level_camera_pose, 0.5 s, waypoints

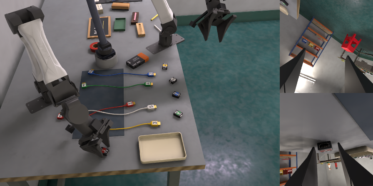R -154 792 529, 63 72 -29, 41 0 91, 42. L 281 683 997, 11 50 -86, 88 36 32, 75. Camera 805, -3 71 71, 100 4 0
R462698382563572471541500591042 L570671499511550414588536532075

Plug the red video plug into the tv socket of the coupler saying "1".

R462698382563572472541500591011
